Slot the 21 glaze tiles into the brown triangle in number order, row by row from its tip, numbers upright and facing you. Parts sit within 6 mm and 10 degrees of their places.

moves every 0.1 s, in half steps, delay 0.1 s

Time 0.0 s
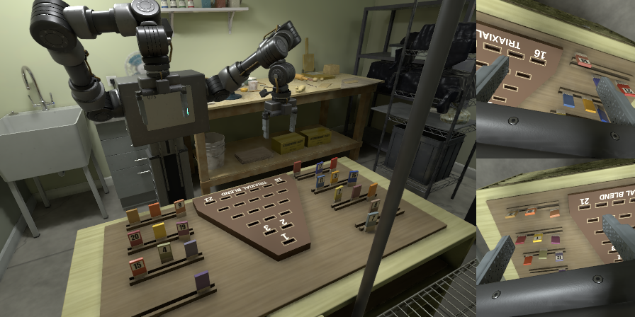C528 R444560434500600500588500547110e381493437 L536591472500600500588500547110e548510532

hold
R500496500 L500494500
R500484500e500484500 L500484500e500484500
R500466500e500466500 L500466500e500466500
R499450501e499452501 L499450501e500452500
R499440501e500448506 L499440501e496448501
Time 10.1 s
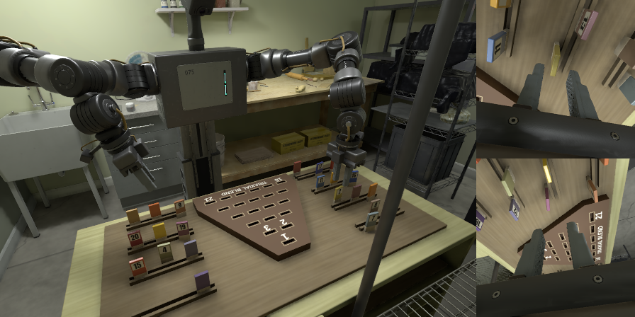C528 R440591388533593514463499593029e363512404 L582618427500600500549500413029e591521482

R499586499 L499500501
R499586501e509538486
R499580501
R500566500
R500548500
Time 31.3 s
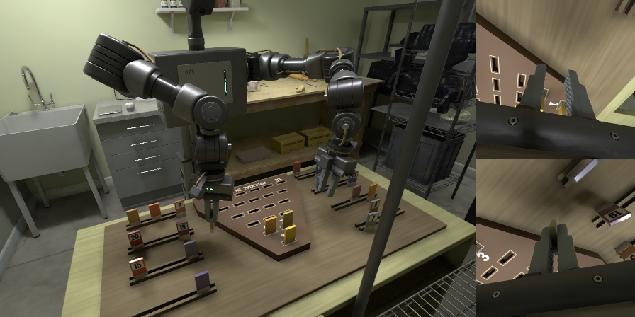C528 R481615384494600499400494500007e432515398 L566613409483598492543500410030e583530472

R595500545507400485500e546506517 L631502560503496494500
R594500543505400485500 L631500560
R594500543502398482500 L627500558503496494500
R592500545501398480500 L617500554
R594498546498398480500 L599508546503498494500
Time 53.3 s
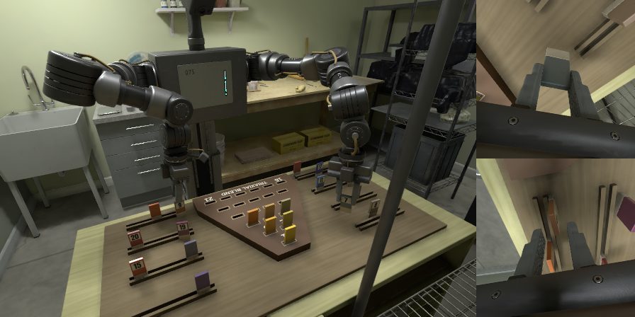C528 R447620415489599494546500411029e409521392 L575618403501600491577493437031e578530467

L424498539516604502500e473464487
L425500538514604506500
L425498538512606510500
L427500539512604513500
L428498538511604514500
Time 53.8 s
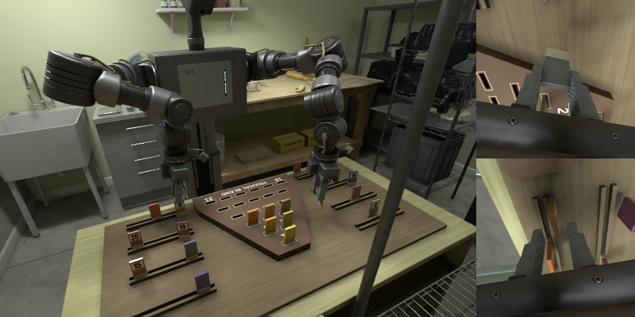C528 R447620415489599494546500411029e409521392 L557618412496600504500504400031e572523465

L427500539509604516500
L430498536508600520500e473490487
L435498534508590520500
L445500530507576519500
L460500522502558514500
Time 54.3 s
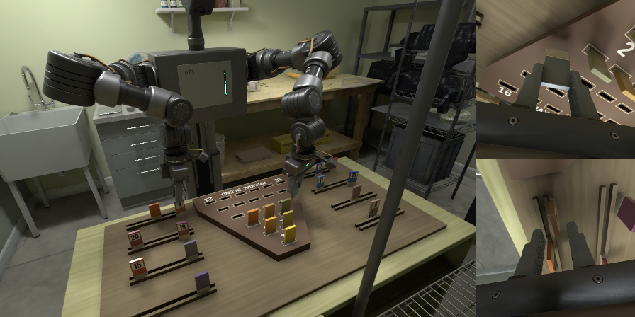C528 R447620415489599494546500411029e409521392 L540618421492598517425505434031e565519461

L474504513501536510500
L486508508501520507500
L496514504
L500516500
L500512500
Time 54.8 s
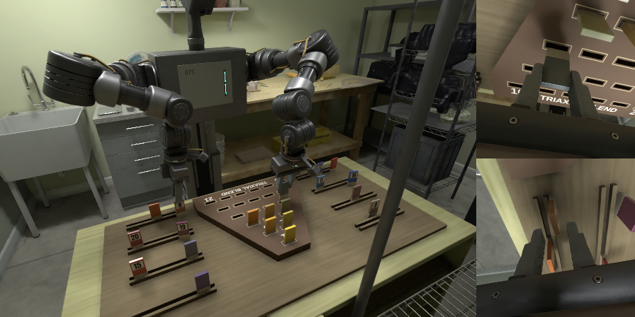C528 R447620415489599494546500411029e409521392 L534619425490597522408499460031e562519460

hold
hold
hold
hold
L501502501
L501504501
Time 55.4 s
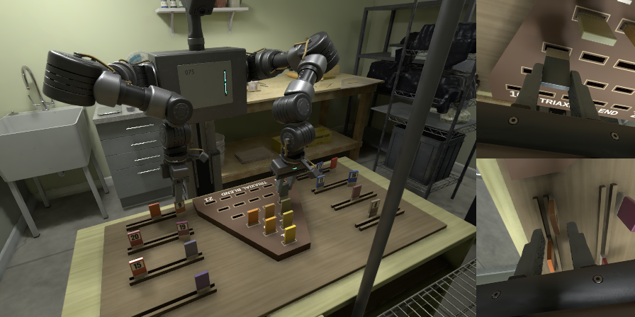C528 R447620415489599494546500411029e409521392 L534621425490597522408499460031e562520460

L501510501503500500500
L500514500
L500516500e502524496
L499516501e507524499
L501514501e504520499
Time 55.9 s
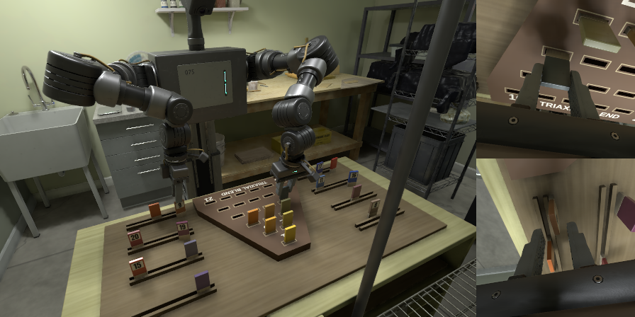C528 R447620415489599494546500411029e409521392 L534624425490597523408500460031e562522459

L501508501500500500510
L500504500
L499502501
hold
L500500500
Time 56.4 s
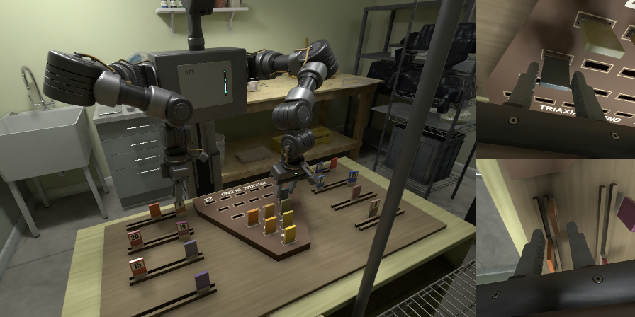C528 R447620415489599494546500411029e409521392 L534626425490597523408500460041e562525459

L500490500
L500478500
L500460500500498500500
L504452499499494499500
L516460496500482494500
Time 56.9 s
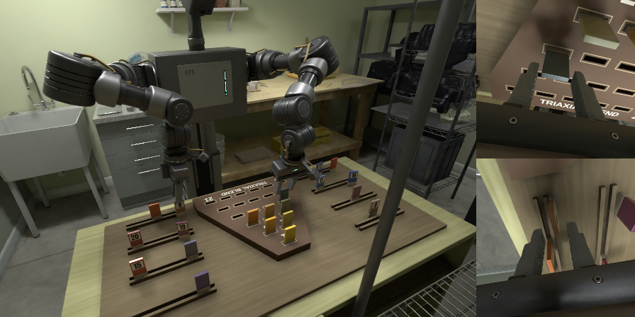C528 R447620415489599494546500411029e409521392 L534621425490597523409500459041e563523459

L528478495500466492500
L543490490500446486500
L558498486499428482507
L570500483496414479500
L577500482496402479500
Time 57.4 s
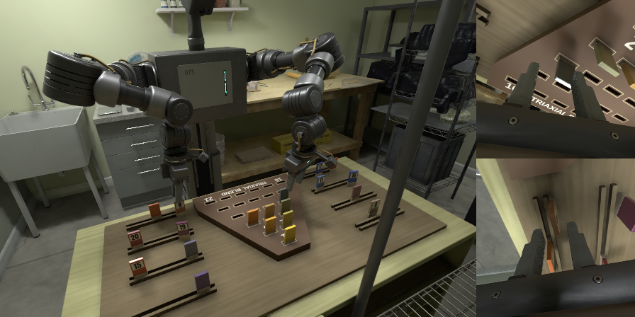C528 R447620415489599494546500411029e409521392 L544616422492598519433508426041e567520462

L580500482496398479500
L581502481495396480500
L583500480493396481500e535516522
L581500481492396486500e531514521
L580500479492396488500e525512518
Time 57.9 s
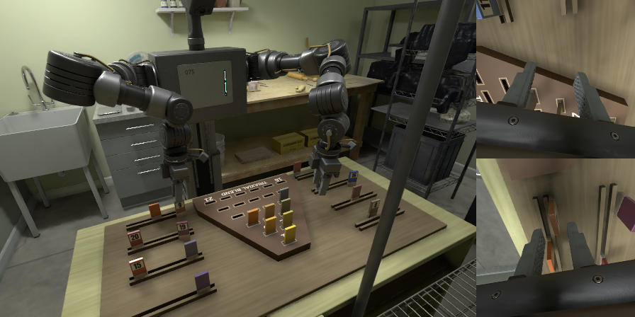C528 R447620415489599494546500411029e409521392 L563616417496600509514509401048e577525467

L580500482492396488500e522508518
L581498481490396490500e519508515
L581500481490394493500e521514516
L580500479487396495500
L580502479487396498500
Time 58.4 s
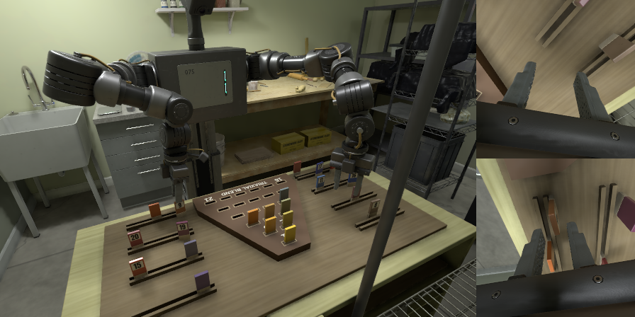C528 R447620415489599494546500411029e409521392 L583616413500600499585500448048e582528471

L578500481486400500500
L571500485487406501500
L560498487490422501500
L547500488491438503500
L529504489493462501500
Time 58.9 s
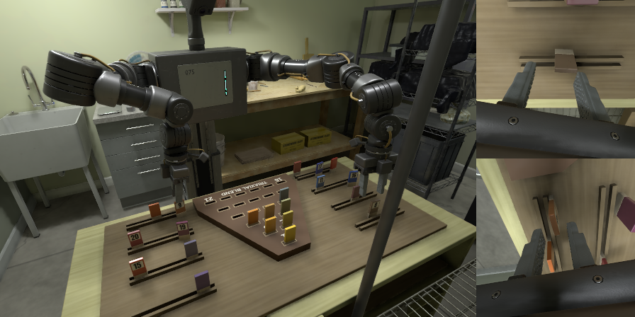C528 R447620415489599494546500411029e409521392 L600617409503600491598499522048e585534473

L517508495497478500500
L504512499
L500514500
L500512500
L500506500
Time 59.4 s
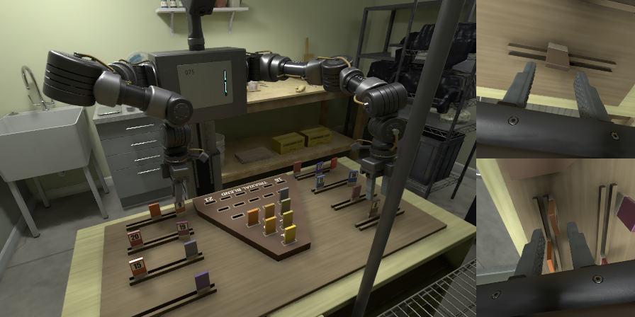C528 R447620415489599494546500411029e409521392 L603619408504599489593500536048e584537472

hold
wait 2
L500504500
L500508500497500500500
L501518501
L501526501
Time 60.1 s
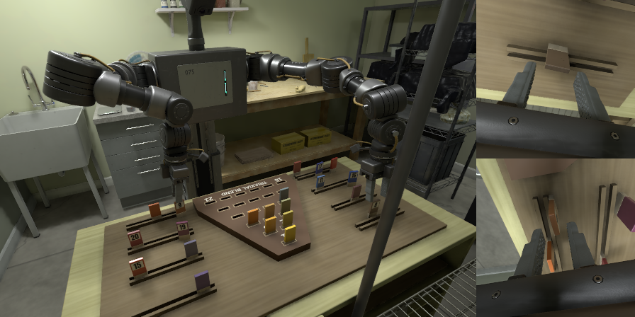C528 R447620415489599494546500411029e409521392 L603620407504599489594500535048e584538472

L501532501
L500530500
L500524500
L500516500500500500478
L500508500
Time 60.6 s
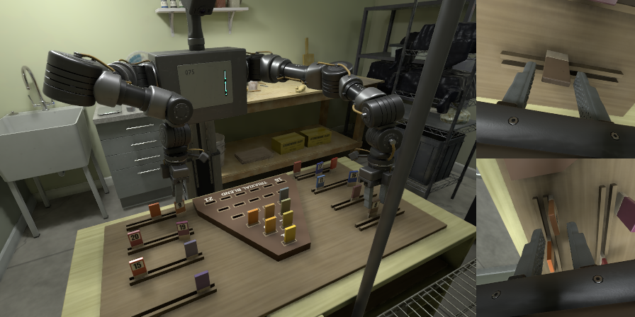C528 R447620415489599494546500411029e409521392 L603627408504599488593500535048e584542472

hold
L499502501
hold
hold
L500498500
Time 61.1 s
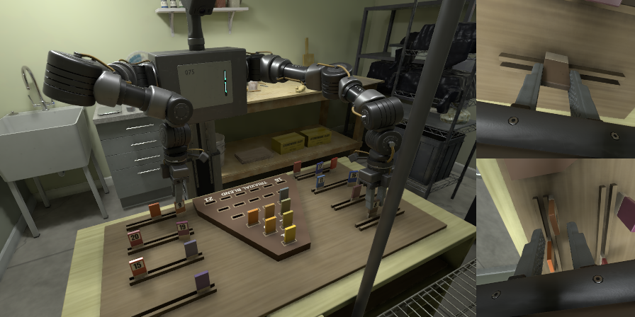C528 R447620415489599494546500411029e409521392 L603628408504599488593500536031e584543472

L500490500
L497476500500504500500
L489452503501514499500e511460506
L476430504503526497500e508442509
L456416506506544497500e505428509
L439416508507562496500e498420507
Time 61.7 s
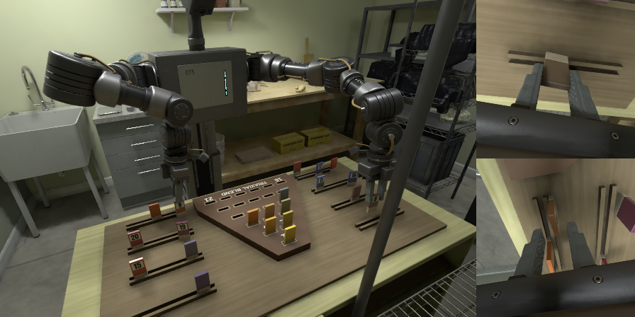C528 R447620415489599494546500411029e409521392 L601620408504599489596499527031e585537474

L422432511510582496500e490428501
L412454512511594495500e484440498
L403478512510604496500e479458490
L403492512511604497500e474470484
L403500512510606499500e471474481
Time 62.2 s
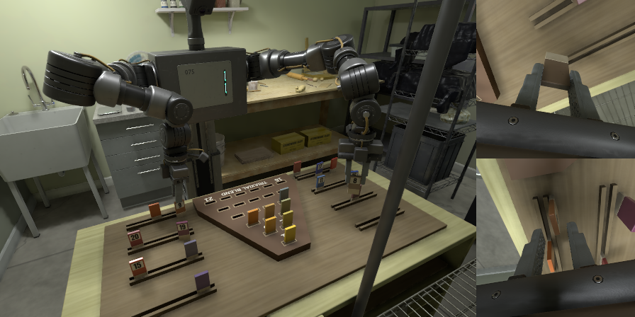C528 R447620415489599494546500411029e409521392 L583606410503600493592495461031e583521474

L403500512508604500500e467472479
L403500512507604502500e467478479
L405498513508604503500e465486478
L403498512507604504500e462488475
L403500512507604507500e457482475
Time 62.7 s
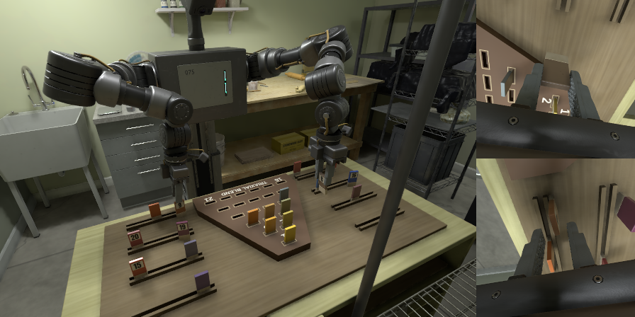C528 R447620415489599494546500411029e409521392 L559606413500600500527500404031e575515469

L403500512507604507500e451478475
L405500513505604509500e447480473
L405498513504602510500e445480475
L409500512504598510500e445482477
L421504509504586510500e450488479
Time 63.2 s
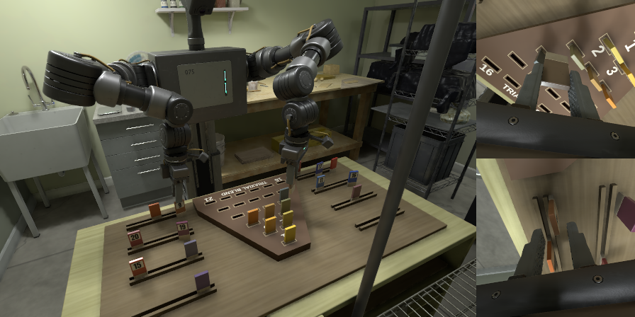C528 R447620415489599494546500411029e409521392 L536606416497600507444504418031e564511463

L436512508503570509500e458496482
L456528506501548507500
L472544505500530506500
L487556504500514503500
L497558500
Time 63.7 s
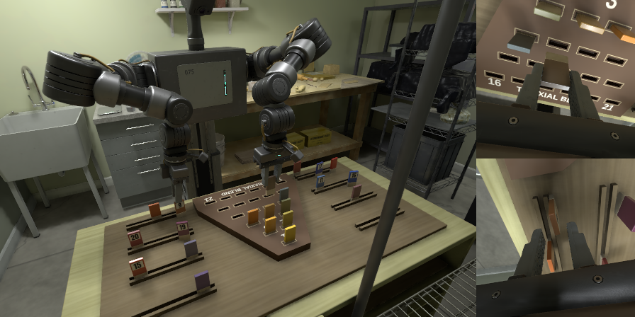C528 R447620415489599494546500411029e409521392 L522611418495599511409500458031e554512458

L500548500
L501532499
L500514500500500500500
hold
hold
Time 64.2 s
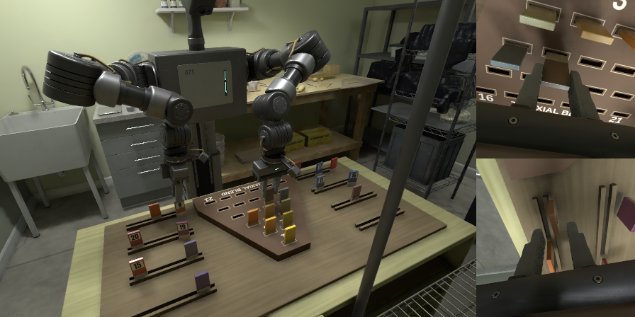C528 R447620415489599494546500411029e409521392 L521621418495599511408500460031e554519456

hold
R500504500 L501502501
R500510500 L501504501
R501520501500498500500 L500508503501500501500
R503526503 L499510501
R501530501 L500512500
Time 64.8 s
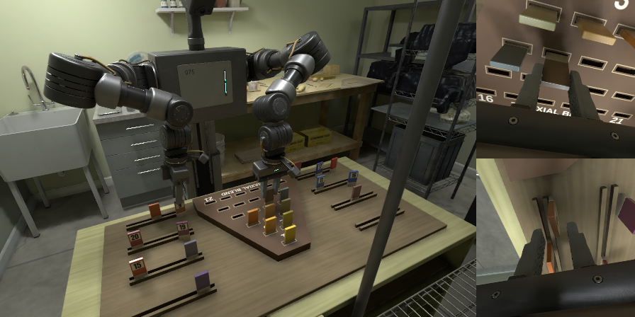C528 R447622415489599494547500412029e410523392 L521622419495599511408500460031e554519456

R500530500 L500512500
R499524501 L500514503
R499516501500500500477 L499512501
R500508500 L499510501
L499506501500500500510
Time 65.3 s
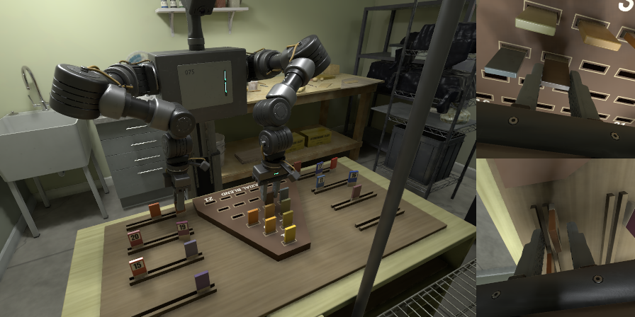C528 R447628415489599494547500412029e411528392 L521625419495599511408500460031e554522456

R501502501 L501504501
L501504501
L500502500
R500498500 L500498500
R500490500 L500488500
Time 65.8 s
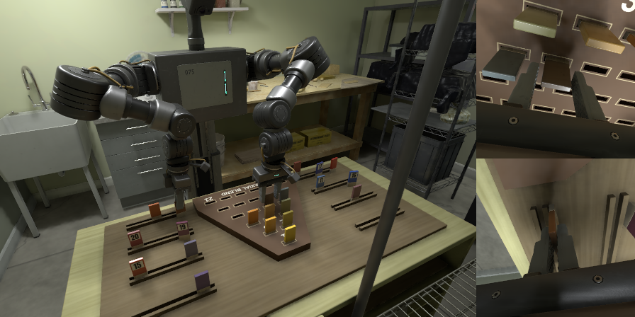C528 R447628415489599494547500412007e411529391 L521626419495599511408500460041e554523455

R500478500500502500500 L500478500
R508460500500512497500 L499462501
R517448500499526496500 L501452501
R531456501497544494500 L506458503500504500500
R541472500497562494500e524476508 L513476507499510501500
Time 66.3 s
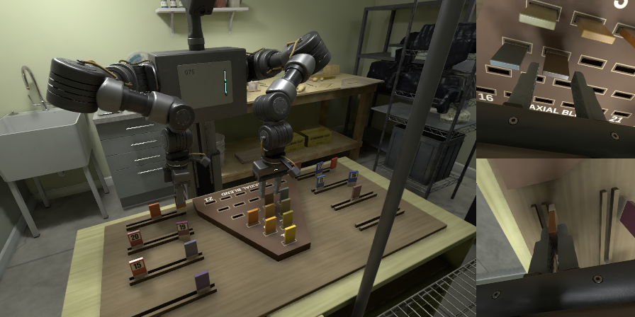C528 R449622415490599495540499408007e410523392 L521620419495599511408500460041e554518457

R554488499496580493500 L528492515497524503500
R565496496496594490500 L547500524496540504488
R569500498496602490500 L570500539493562504500e560484534
R568500499499604490500 L588500549491578505500e581490547
R568498502499602490500 L600500556490588504500e595498559
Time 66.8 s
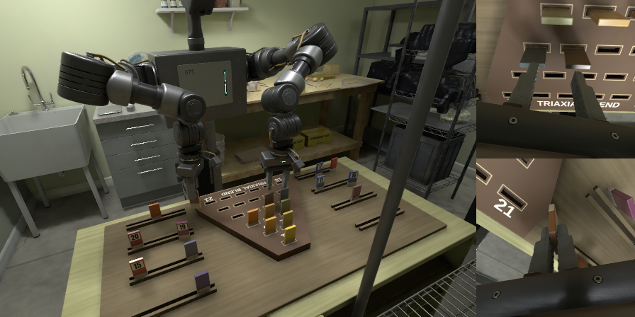C528 R462618414494600497474496404007e417522393 L530617423495599510401497485037e562513461

R569500500500602492500 L606500559490594504500e599504569
R571500499500604492500e544498511 L609498559491598503500e597508576
R569500498502606493500e542494512 L609500559492598500500e594514582
R569498498503606492500e541500511 L600500556492592500500e583514581
R568498499504604493500 L591502552493582498500e566504575
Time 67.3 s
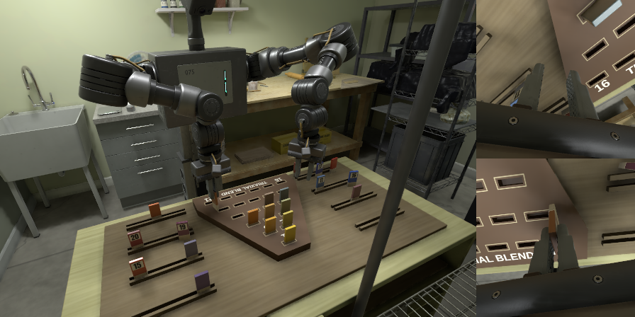C528 R478618414500600500410500457007e427523395 L555617437498600504419496558029e585514478

R567500497506604494500 L571504540496566498500e548506559
R565500499509604495500 L552508528497550497500e537516545
R567500497509604495500 L529512516499530499500e525520526
R565500496509600495500 L514516506500514500500
R564500497509594497500 L504512502
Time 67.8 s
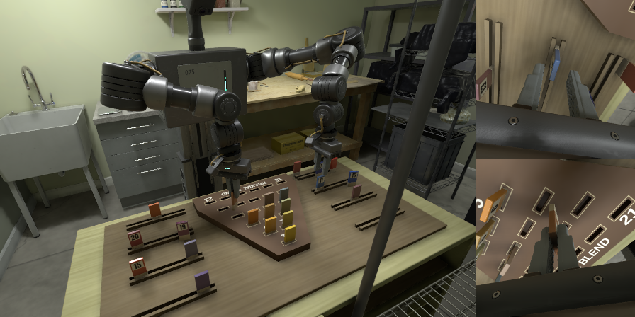C528 R495618413506600503409504542007e436528397 L571618446500600500458500591029e597518492

R554502499510586499500e536506515
R544504500509570497500e529500513
R533506499506550497500
R520512501503530497500
R508516500501514499500
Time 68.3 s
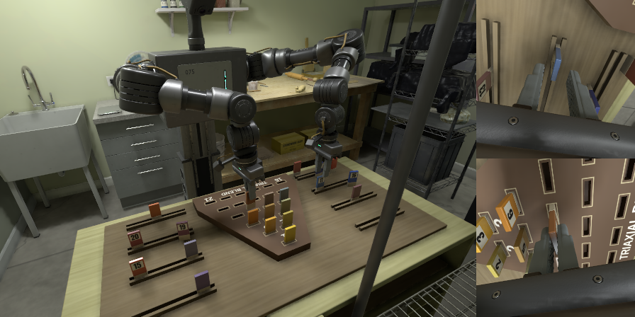C528 R507619413510599505454500589007e443531400 L572620446500600500460500591029e598519491

hold
hold
hold
hold
R500500500
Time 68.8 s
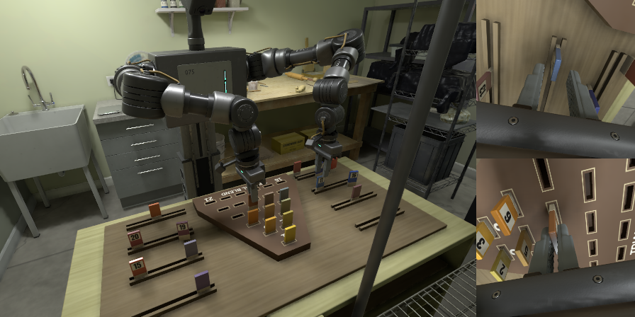C528 R509621413511599505460500592007e444533400 L572620446500600500459500591029e598519491

hold
R500502500
R501504501
R504510502501502499500
R504516502
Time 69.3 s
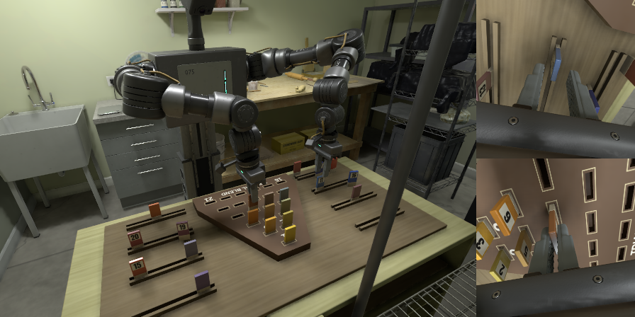C528 R509622413511599505460500591007e444533400 L572620446500600500459500591029e598519491

R500518500
R499518501
R500514500499500499500
R500508500499500499515
R500504500
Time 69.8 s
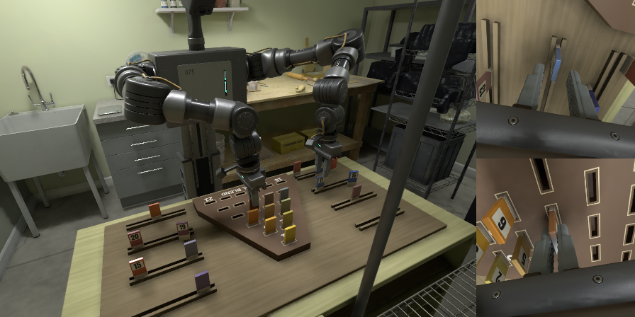C528 R509626413512599505460500592007e444536400 L572620446500600500459500591029e598519491

hold
R500502500
hold
R499490501
R499478501
R497458500
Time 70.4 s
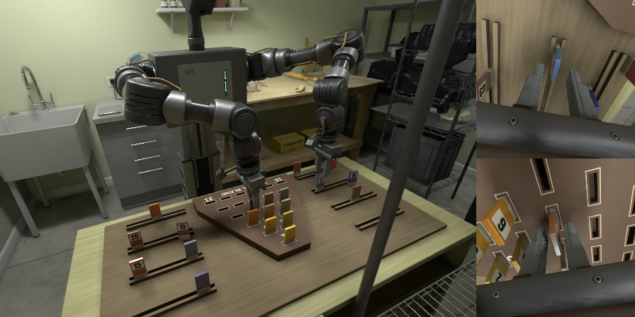C528 R509626413512599505460500592022e444537400 L572620446500600500459500591029e598519491

R492450500
R475456499501500499500
R450474500503500497500
R421490498503500494500e416490470
R395498497503498492508
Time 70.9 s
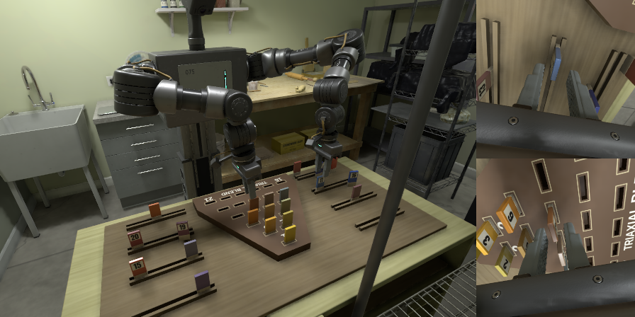C528 R505617413513599505460500592022e438531398 L572620446500600500459500591029e598519492

R376500497504498490500
R363498498506500489500
R357498498507500490500
R354500498507500490500
R354500498507498490500e321512518
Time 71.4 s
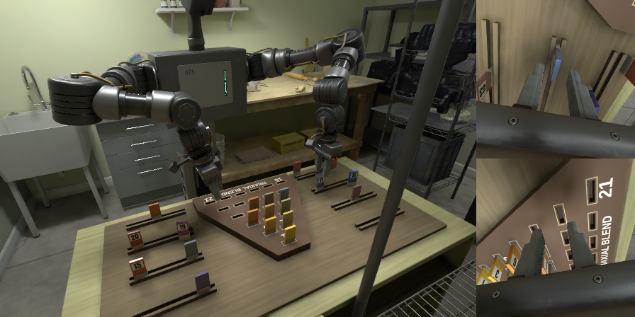C528 R476616412521597509460501592030e404532391 L572620446500600500459500591029e598519492

R356500499504498490500e319510534
R361500499504500490500e326506549
R371500501504500490500
R394500499504500493500
R419500499503498494500
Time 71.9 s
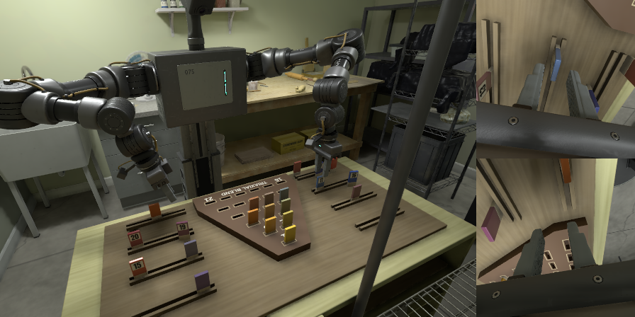C528 R442616412530595513460500591030e362535400 L572620446500600500459500591029e598519491

R449504499503500497500
R472508499
R489514500
R497516500
R500514500
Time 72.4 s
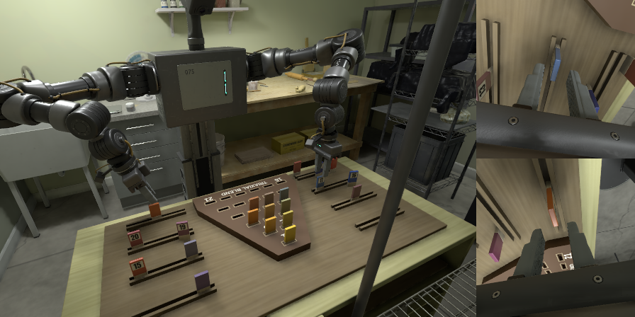C528 R429617412533593515459500591030e348537409 L572620446500600500459500591029e598519491

hold
hold
hold
R500502500
R503508500500498500500
R503520500
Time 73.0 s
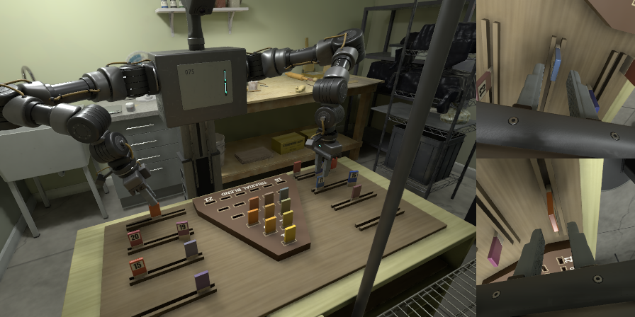C528 R429619412532594515459500591030e348538408 L572620446500600500459500591029e598519491

R501528501
R499532501
R500532500
R500524500
R500516500499500499476
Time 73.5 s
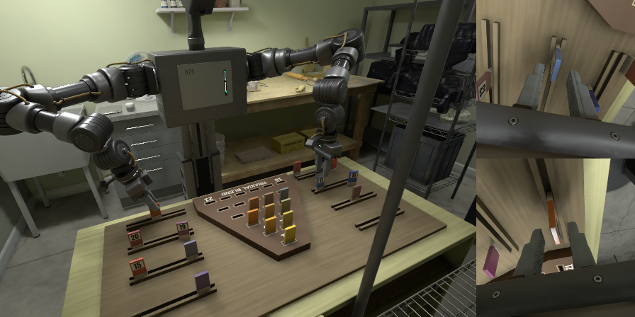C528 R429626412532593515459500591030e349542408 L572620446500600500459500591029e598519491

R501508501
R499506501
hold
hold
R500500500
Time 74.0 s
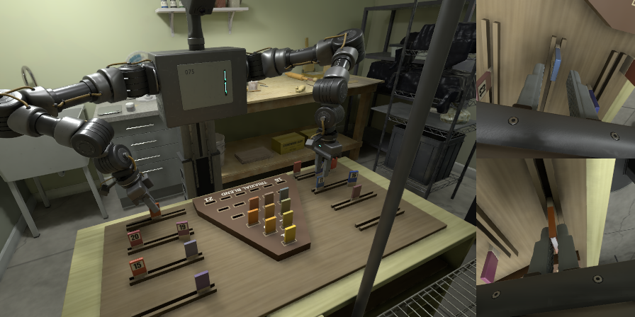C528 R429628412533593515459500591007e349543408 L572620446500600500459500591029e598519491

hold
R500490500
R500478500
R503460500
R510448502
R527454499e522472485 Le500502500
